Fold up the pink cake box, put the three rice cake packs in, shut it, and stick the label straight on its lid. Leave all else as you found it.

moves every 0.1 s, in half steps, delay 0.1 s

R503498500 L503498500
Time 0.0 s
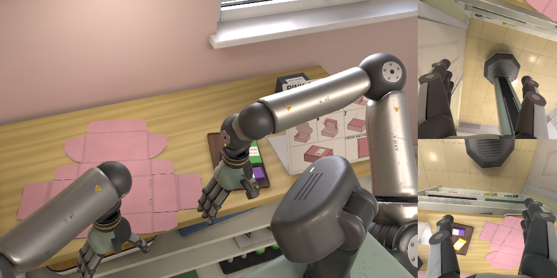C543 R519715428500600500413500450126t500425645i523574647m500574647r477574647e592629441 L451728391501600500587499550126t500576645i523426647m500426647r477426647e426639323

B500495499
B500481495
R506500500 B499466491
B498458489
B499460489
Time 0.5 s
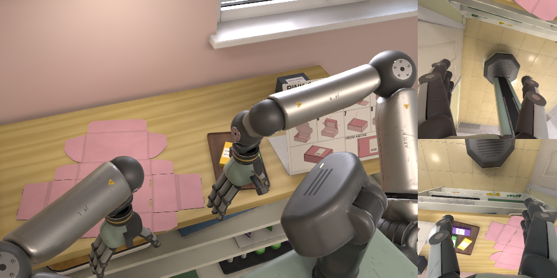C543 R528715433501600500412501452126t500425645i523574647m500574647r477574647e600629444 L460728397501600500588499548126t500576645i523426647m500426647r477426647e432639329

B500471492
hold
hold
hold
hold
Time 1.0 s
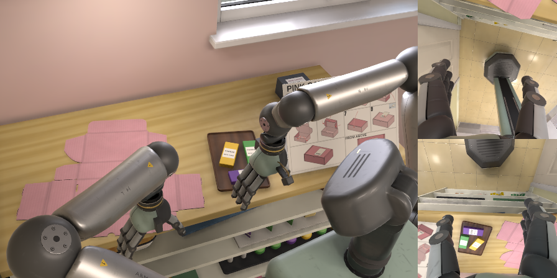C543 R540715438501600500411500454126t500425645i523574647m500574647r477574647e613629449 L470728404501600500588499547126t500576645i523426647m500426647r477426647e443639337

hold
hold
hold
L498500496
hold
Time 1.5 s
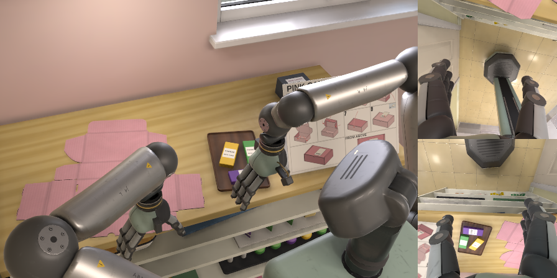C543 R541715439500600500411500454126t500425645i523574647m500574647r477574647e613629449 L471728404501600500589500547126t500576645i523426647m500426647r477426647e443639337

hold
hold
Lt500505497i500495497m500495497r500495497
Lt500515491i500485492m500485492r500485492
Lt500522484i500478487m500478487r500478487
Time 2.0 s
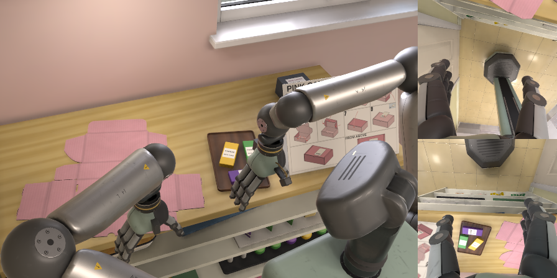C543 R540715438500600500411500454126t500425645i523574647m500574647r477574647e613629449 L470728404501600500588499547126t500577644i523424645m500424645r477424645e443639337

Lt500523482i500477485m500477485r500477485
Li500484488m500484488r500484488
hold
hold
hold
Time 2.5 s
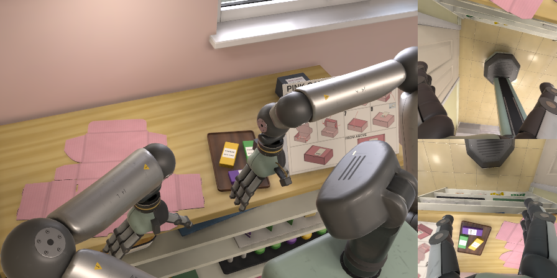C543 R540715438500600500411500454126t500425645i523574647m500574647r477574647e613629449 L470728404501600500588499547126t500601626i523399629m500399629r477399629e443639337

hold
Rt500494497i500506497m500506497r500506497
Rt500485491i500516492m500516492r500516492
Rt500477484i500524486m500524486r500524486
Rt500477482i500523484m500523484r500523484
hold
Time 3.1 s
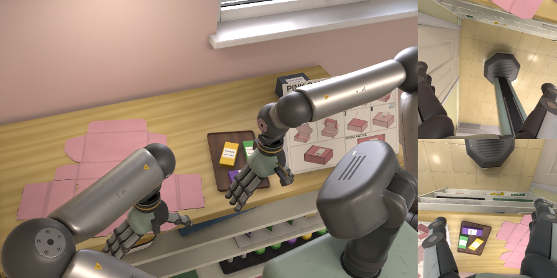C543 R540715438500600500411500454126t500410636i523591638m500591638r477591638e613629449 L470728404501600500588499547126t500602625i523399629m500399629r477399629e443639337

hold
hold
hold
R489502506504502504500t500503503i500498502m500498502r500498502 L489500512501490496500t500498502i500503502m500503502r500503502
R473504516510502506500t500507506i500494504m500494504r500494504 L473500527501478490500t500494505i500507504m500507504r500507504
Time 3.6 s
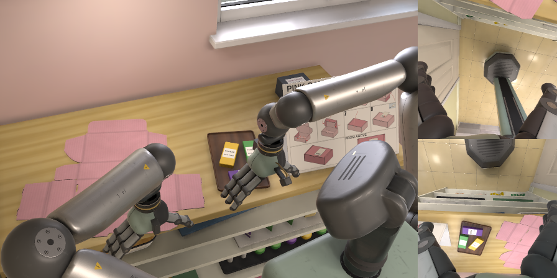C543 R540715438500600500411500454126t500398625i523601630m500601630r477601630e613629449 L470728404501600500588499547126t500602625i523399630m500399630r477399630e443639337

R451508529516504509500t500510508i500490506m500490506r500490506 L451502550500462479500t500491508i500510506m500510506r500510506
R433512540522506514500t500512509i500488507m500488507r500488507 L432504568502446470500t500489510i500511507m500511507r500511507
R422516546525506517500t500512509i500489507m500489507r500489507 L421506574503434463500t500489510i500511508m500511508r500511508
R422516546526506515500t500510508i500489507m500489507r500489507e444504488 L422506573503428463500t500488509i500511508m500511508r500511508e478542518
R426516544526506515500t500510507i500489507m500489507r500489507e444504485 L425506573505426461500t500488508i500512507m500512507r500512507
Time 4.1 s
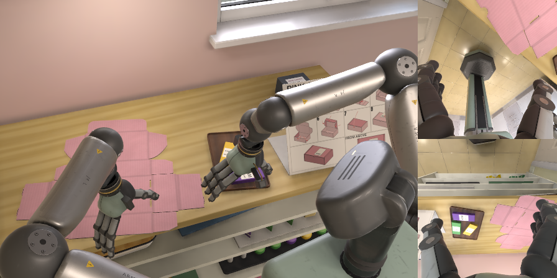C543 R523719449490598518409498458126t500411636i523587638m500587638r477587638e603630448 L454729421526596507554480582126t500591635i523413639m500413639r477413639e438647340

R433514542525506517500t500510507i500489507m500489507r500489507e447508488 L432504568505426461500t500489506i500507504m500507504r500507504e475562516
R436514539525506517500t500503502i500500501m500500501r500500501 L436504566503426460500t500492504i500506503m500506503r500506503e474568512
R437514541524506516500t500512505i500495502m500495502r500495502 L437508565503428460500t500495503i500504502m500504502r500504502
R434516541524506516500t500502501i500498501m500498501r500498501 L437508565505426461500i500504502m500504502r500504502
R436518542524506516500t500503502i500496502m500496502r500496502 L439508563503426463500
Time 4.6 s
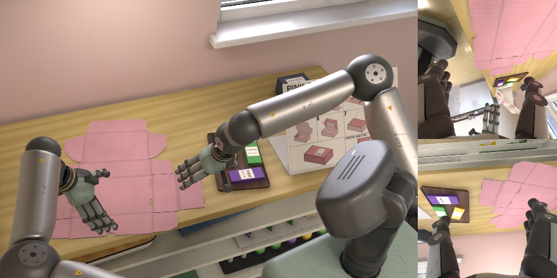C543 R503723461479589540407495463126t500422643i523578644m500578644r477578644e587632444 L435732440545582535479472594126t500579643i523423645m500423645r477423645e432663344

R436518542525506517500t500500501 L439508566503426460500t500501500i500499500m500499500r500499500
R433520545525506517500t500508503i500495502m500495502r500495502 L438508570503426460500t500497502i500501501m500501501r500501501
R429524547525506517500t500501500i500499500m500499500r500499500e432538477 L437510575503426463500
R425526551525506517500t500506502i500497501m500497501r500497501e430556486 L433512582503426463500
R421530556528504517500t500498499i500501500m500501500r500501500e432584501 L430514588503428463500
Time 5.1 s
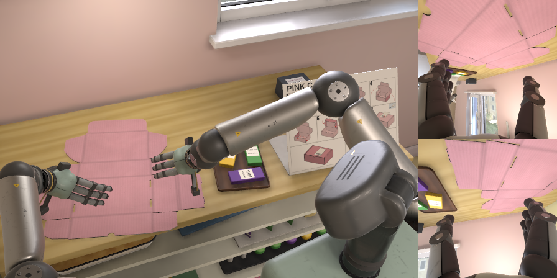C543 R483729474471574561406490467126t500426645i523573646m500573646r477573646e571640440 L416735460536566566416491554126t500578644i523425646m500425646r477425646e429679344

R423538560528504517500e438608512 L432518592504434466500t500499500
R437542556522504514500t500497499e453608514 L447522584503448473500
R458542548515504510500e471594515 L465522570502466483500
R479546535e486584519 L485528551502482494500
R496554529504500504500e493568517 L499540534503494500500
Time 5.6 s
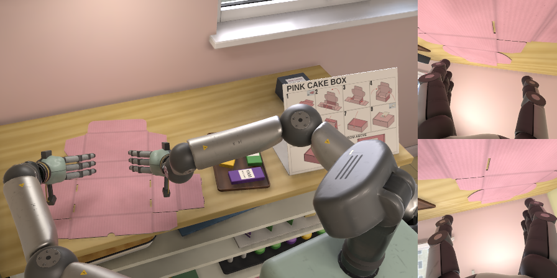C543 R465740490466558574406486469126t500424645i523574646m500574646r477574646e557665443 L399741482517558580402515510126t500576645i523426646m500426646r477426646e432689359

R500560524e494562513 L503554524
R500564518e497566513 L504562520
R504556511500500500500e499554507 L504558511
R504542504 L504544504
R504530496 L505530497
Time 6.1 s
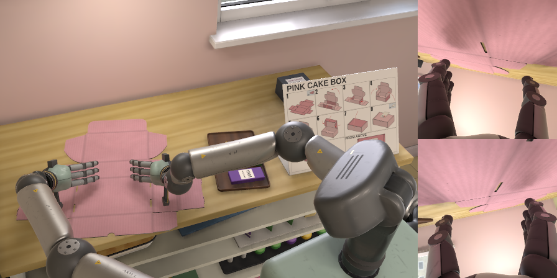C543 R465756495466557575406485469126t500424644i523574646m500574646r477574646e557681446 L398757487516557581402515509126t500576645i523426646m500426646r477426646e437697370

R504526493e497530500 L505524494
R504516496e503528503 L504516496
R504512498e503524503 L504510498
hold
hold
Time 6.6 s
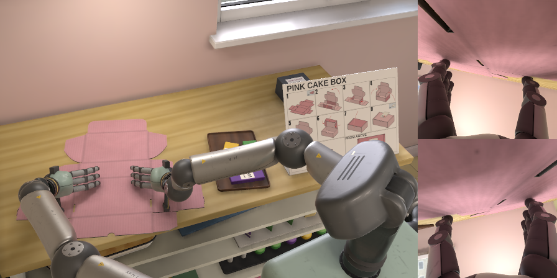C543 R465761494466556575406486468126t500424645i523574646m500574646r477574646e557687447 L398761487515556581401514509126t500576645i523426646m500426646r477426646e438701371

hold
R494504495 L505504491
R487504488 L506504484
R487502481 L508504475497498497500
R494502479496496502500 L515502468496496496500
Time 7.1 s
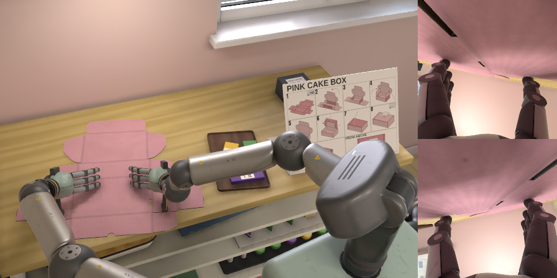C543 R464761494467556575406486469126t500422644i523572647m500574646r477574646e556688446 L398761486515557581401513509126t500578644i523426646m500426646r477426646e437701369

R503502479493494499500t500503501i500503499 L520502459493492496500
R511502475490494496500i500504499 L527502452490490496500t500496502
R517502469486492495500i500504498 L533502444486486495500t500495503
R521502468484488494500t500502501i500504498 L537500437483482495500t500494503
R521502468483488493500 L539502435480480496500t500492504e485480444
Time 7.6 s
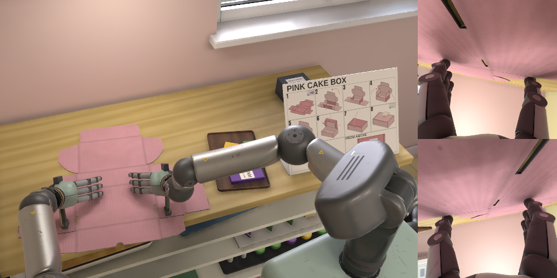C543 R465761487463563568408487463126t500424644i523574647m500574646r477574646e558685449 L403761473507563578401514498126t500580643i523426647m500426646r477426646e431699352

R522502469481488494500i500503499 L537502437479480497500
R521502470481490494500 L533502441480482496500t500493503
R518502473484490494500i500500501 L529502449483484495500t500493502
R514504478487492497500t500503502i500498501 L524504460487486497500
R510504482489496498500e509494505 L518504471490490496500
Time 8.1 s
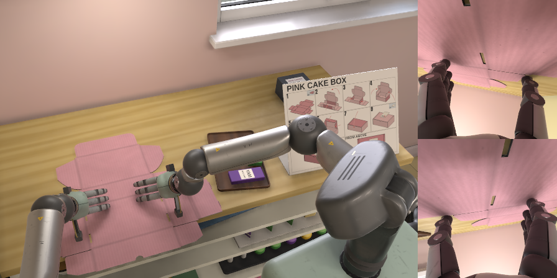C543 R470761480462574555412488455126t500423644i523577646m500574646r477574646e565681454 L411761458495574567403513479126t500575645i523426647m500426646r477426646e428695338

L512504484
Rt500504502
L505504497t500497501
Rt500505502
Lt500498501
hold
Rt500506501i500497500m500499500r500499500
R503500497499500501500t500508500i500494500m500495500r500495500 L504502498499500499500
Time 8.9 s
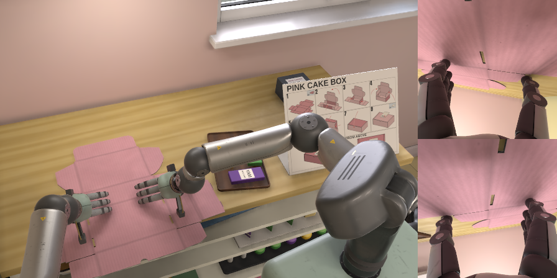C543 R471761479462576553412488454126t500423644i523575646m500574646r477574646e566680454 L412761456493576565404512475126t500575645i523426647m500426646r477426646e428694336

R501496499500500500500t500511500i500491500m500492500r500492500 L501496499500500500500t500498501
R500480500t500512501i500489501m500490500r500490500 L501476499
R504462501t500512501i500487501m500490500r500490500 L505458497t500499501
R507452507495502509500t500509500i500488500m500489500r500489500 L525462484497498500500t500501500
R510454516490506515500t500508500i500488500m500489500r500489500 L548480467494496500500t500502499
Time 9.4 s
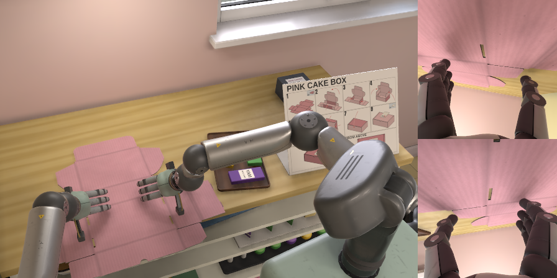C543 R470757479463576553412489454110t500435645i523563647m500563647r477563647e566678454 L412757455493576565404512475126t500574646i523426647m500426646r477426646e427693336

R515464532480510525500t500506500i500490500m500490500r500490500 L579494444492496501500t500502499
R517470544471514536500t500506500i500495500m500495500r500495500 L604500424486494501500
R522474554466516545500t500507500i500497500m500496500r500496500e594524551 L618502415485492502500e502488467
R522474557462518549500t500501500i500497500m500497500r500497500 L621500415486492501500e499484480
R522476562458520554500t500514501i500490500m500489500r500489500 L614502417484494500500
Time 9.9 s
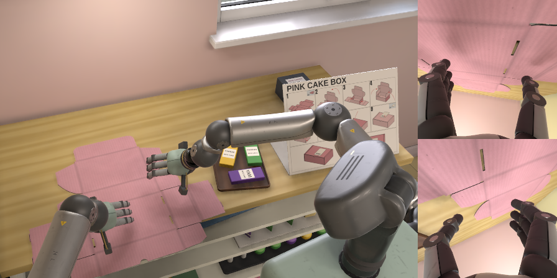C543 R473748488447574542415457469089t500444645i523551647m500551647r477551647e585678465 L434755439489581557405509469126t500576645i523426647m500426646r477426646e427690326

R523476571455520559500t500499500i500499500m500499500r500499500 L599504425486494501500
R522480575457520558500t500502499i500502500m500502500r500502500 L566508452492496501500
R518484570463518550500e563560507 L531512480494498500500
R508490555474512536500 L511522491
R499498534487506518500 L503530497
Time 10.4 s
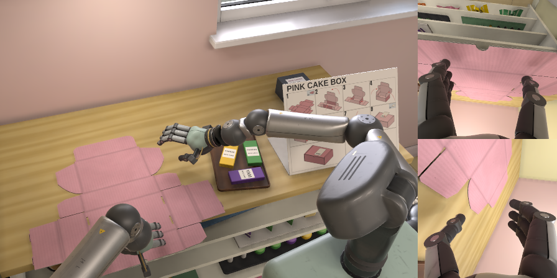C543 R478741507421553530447416509083t500448645i523549647m500549647r477549647e609694472 L455757423486586549407505464126t500576645i523426647m500426646r477426646e427689327

R491512519496504507500 L501532499
R485524508 L501528499
R480530504 L501522499
R476530503 L503514500
R469522508
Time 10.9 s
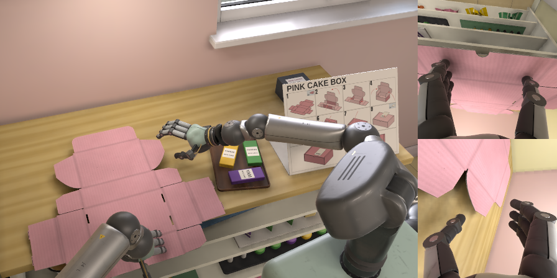C543 R475746513417548529454412516083t500449645i523549647m500549647r477549647e607700471 L456765423486586548407505464126t500576645i523426646m500426646r477426646e427692327

R461514511
R453508514
R446506516
R446504519
R451502516
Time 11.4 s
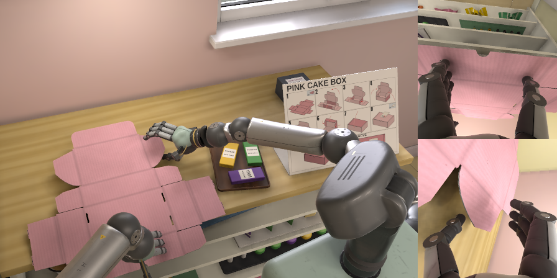C543 R463750517417548529454412516083t500449645i523549647m500549647r477549647e592703467 L456765423486586548407505464126t500577644i523426646m500426646r477426646e427692327

R469498510
R486496504
Lt500499501
hold
hold
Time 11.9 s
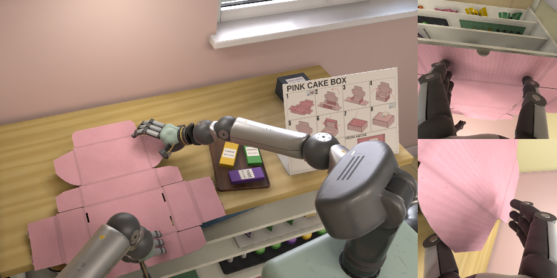C543 R455751519418548529454413516083t500448645i523549647m500549647r477549647e580703462 L456766423486586548407505464126t500577644i523426646m500426646r477426646e427692327

Lt500498501
hold
Lt500498500
R504498498
R507498498
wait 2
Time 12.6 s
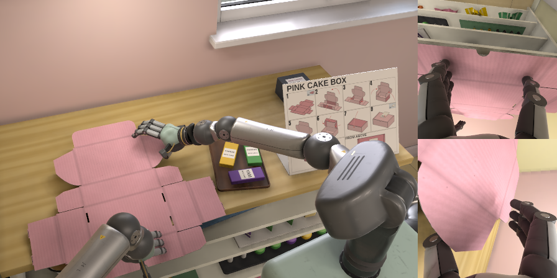C543 R455751519418548529454412516083t500448645i523549647m500549647r477549647e581703463 L455766423486586548407505464126t500576644i523426646m500426646r477426646e427692327

Lt500498501
hold
R503498497503498500500t500504500i500497500m500497500r500497500 L500492500503502500500
R504496496504498498500t500507500i500493500m500494500r500494500 L493478502510502501500t500497501
R507496493507496498500t500510500i500490500m500490500r500490500 L486466504519504503500
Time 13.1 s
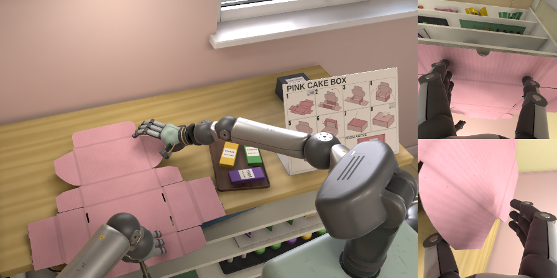C543 R455751519417548529454412515083t500449645i523549647m500549647r477549647e581703463 L455765423486586549407505465126t500576644i523426646m500426646r477426646e427692327

R508496491511494496500t500499500i500489500m500489500r500489500e503488503 L482464508523506504500t500499501
R511496488515494495500i500488500m500488500r500488500e506488505 L479468524524510503500t500501500
R512494489515492495500i500488500m500488500r500488500 L472476550524514503500t500502500
R511498491514492496500t500502500i500501500m500501500r500501500 L466486569524516503500
R508500494511494496500t500512499i500499499m500499499r500499499 L462490579523518504500
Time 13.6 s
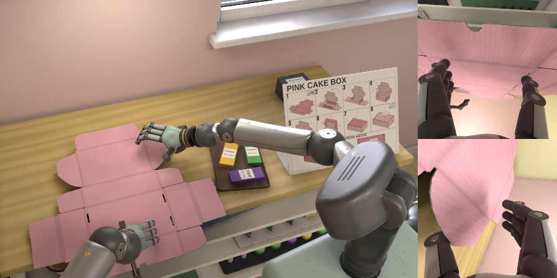C543 R457751517418548530450413503065t500451645i523534647m500534647r477534647e584700465 L450757430488575566404509473126t500576645i523426646m500426646r477426646e429692315

R508500494507496498500t500524497i500495498m500495498r500495498 L469494566520516504500
R507498495504498498500t500530495i500488498m500488498r500488498 L482498538517512502500
R508500497i500490498m500490498r500490498 L494506513513506501500
R508500497t500524493i500483497m500483497r500483497 L499518499507502501500
R507502498t500493504i500503502m500503502r500503502 L502528494507502501500
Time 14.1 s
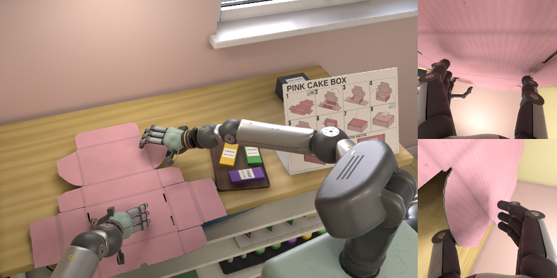C543 R458751516418548530448414496031t500477642i523525645m500525645r477525645e586700466 L442757444495563578401510486126t500576645i523426646m500426646r477426646e429695316

R506504500t500486506 L504532496
R507500498503498500500t500481507 L504530496503500500500t500499500
R507494495508494497500t500487503 L504524493
R506480487518482495500t500492501m500501500r500501500 L504522493
R508460475535464491500
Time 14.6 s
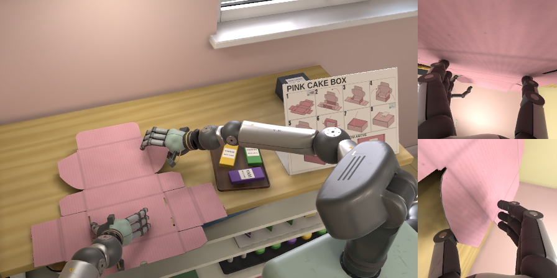C543 R459752515418548530448415492043t500467646i523527647m500528647r477528647e588700466 L442761443495558581401510487126t500576645i523424646m500426646r477426646e429697314

R514448467547450486500t500499500 Lt500500499
R520448459553444485500t500502499 Li500503501
R525450453556442488500t500504499e529438510
R529454449558440492500t500505499e529438507 Le498498506
R531462444558440495500t500506499 Li500504502
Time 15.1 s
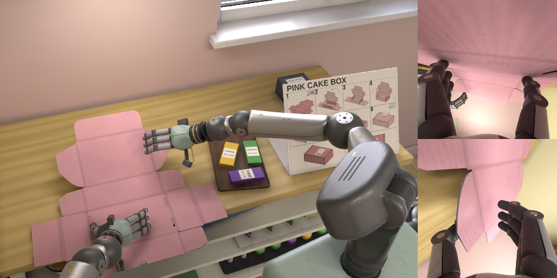C543 R462741505413547513456436438046t500464646i523528647m500528647r477528647e595687469 L442761443496558581401510488126t500576644i523424645m500426646r477426646e429698314

R533470441555444498500t500506499 Lt500500501
R534480437552450498500t500506499 Li500505502
R533484436551458500500t500506498 Li500505502
R532492437547464501500t500506498 Li500505502
R529498437540466503500t500506499e518468497 Li500505502
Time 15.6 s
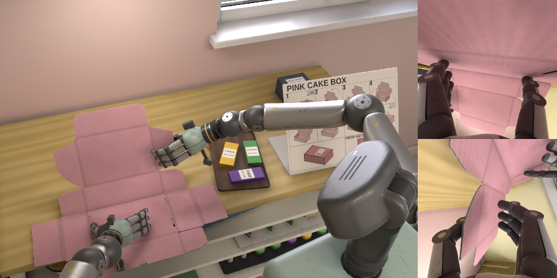C543 R471733489412548495495480402042t500468645i523528647m500528647r477528647e604674470 L442761443496558581401510488126t500576645i523424646m500426646r477426646e429696314

R527506439536470502500t500506499 Li500506502
R526512440531474504500
R525520442529476504500 Li500506503
R524524446529480504500e516510503
R521528449527484503500e513512503 Li500507503
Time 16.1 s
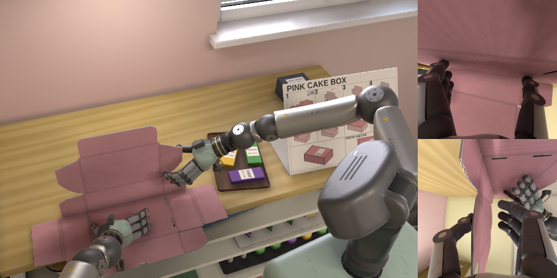C543 R478735472413548487522515404039t500471644i523528647m500528647r477528647e609668470 L442761443496558581401510488126t500576645i523424646m500426646r477426646e429696314

R520536451530490502500e507512504
R518540452530494502500t500502500e510524506
R517544456530496502500t500501500e505532507
R516544464528498501500e499524504 Li500507503
R514542469526500501500t500500501e495522503 Li500508503
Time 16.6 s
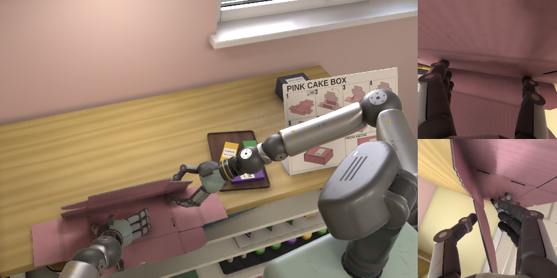C543 R483743459413548492531543415037t500473644i523528647m500528647r477528647e612672471 L442761443496558581401510488126t500576645i523424646m500426646r477426646e429696314

R510534480518500500500t500499501e499528504 Lt500499500
R505520491508500499500e502528504
Rt500499501e503518503
R500504503500502500500 Lt500499500
Li500509503
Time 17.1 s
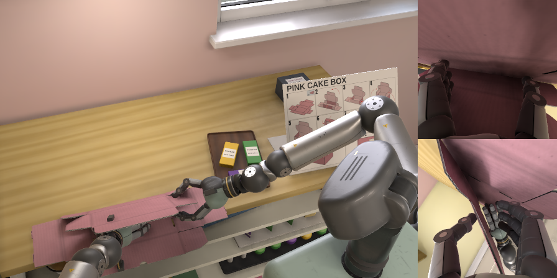C543 R485750454412548498531555422039t500471645i523528647m500528647r477528647e613678472 L442761443496558581401510488126t500577644i523424646m500426646r477426646e429696314

hold
hold
hold
Rt500500499 Lt500498501
Li500510503
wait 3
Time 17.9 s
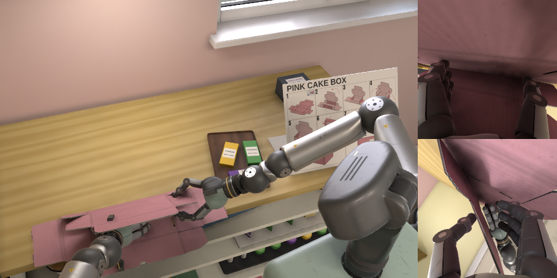C543 R485750454412548499531555423040t500470645i523528647m500528647r477528647e613678472 L442761443496558581401510488126t500577644i523425646m500426646r477426646e429696314

R496490510489502498500
R494476519479504497500 Lt500497502i500511504
R492462527472508499500
R488454532466510499500
R486454543464512498500
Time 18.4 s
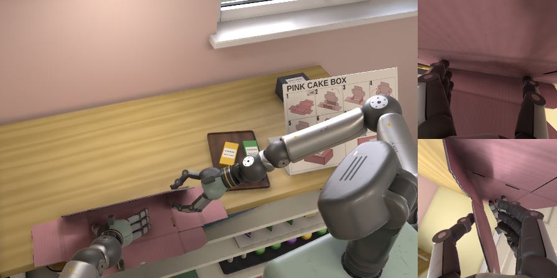C543 R484744458412548494528541413040t500470645i523528647m500528647r477528647e615677472 L442761443496558581401510488126t500577645i523425646m500426646r477426646e429696314

R483458552467512498500
R481466558469514496500e489492498 Lt500497501i500512505
R478474561469518496500t500501501
R480480559469520496500
R481490555467522498500t500501500
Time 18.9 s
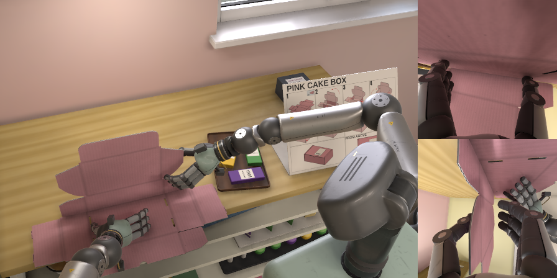C543 R479734473413548492515511402040t500470645i523528647m500528647r477528647e614675471 L442761443496558581401510488126t500576645i523424646m500426646r477426646e429697314

R480494549467524498500
R483496544470522498500 Li500513504
R491496535477518499500
R502500525484514500500
R521498524489508501500t500499500
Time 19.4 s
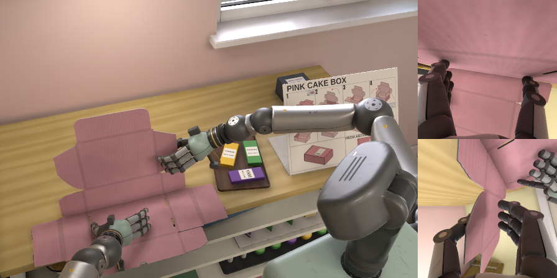C543 R474733485413548495496484401039t500471645i523528647m500528647r477528647e610679472 L442761443496558581401510488126t500577645i523425646m500426646r477426646e429697314

R541500529492506501500e533496502 Li500513504
R557502529494504500500e544494502
R566500529499502499500e552498501 L503516497497500500500t500496501
R571502525498500496500e557498499 L503506497499500501500
R572504518499500489500e548488497 L501494499i500513504
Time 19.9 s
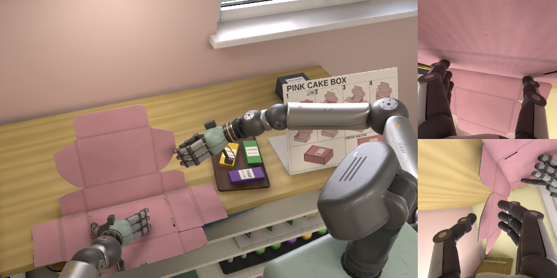C543 R488733492413549497492478403040t500470645i523528647m500528647r477528647e620679472 L442761443497558581401511489126t500577644i523426646m500426646r477426646e429697314

R567514503500498473500e522460493 L500484500
R557520489500496457500e490440491 L496476499496502502500t500501500
R541520483500496455500 L474476493477514501500t500502500i500496499
R530520484499498459500 L447482488455524503500t500503499i500490497
R519520490498500466500 L431486487439530505500i500489497
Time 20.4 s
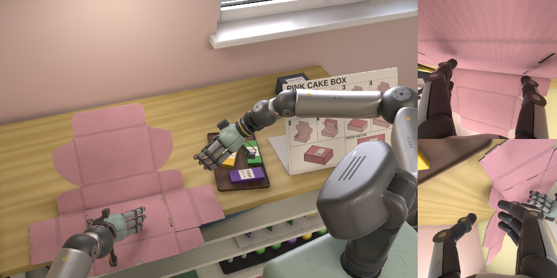C543 R503738492431572494488481403040t500470645i523528647m500528647r477528647e624669470 L438757442501567574400508494126t500575645i523435649m500426646r477426646e429694315

R512518495498502475500 L427488489434534505500
R505516494497504479500 L433486491436532502500e506436653
R497518492494508479500 L443488495444528503500e522422656
R490520491492512479500 L445486496452524506500i500499499e541426656
R468530485486524474500 L453490511468514503500e548448636
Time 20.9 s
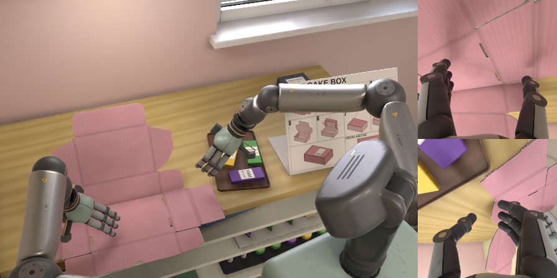C543 R504744490449586493479480404040t500470645i523528647m500528647r477528647e612663468 L420756440513596526402508520126t500576644i523426647m500426646r477426646e429681347

R442544475481540464500 L461494532e548466612
R433548470481542467500 L470502537e541486584
R443546471486536477500 L478506531500500503500
R469540481492522488500 L491514519
R491534489 L505522507
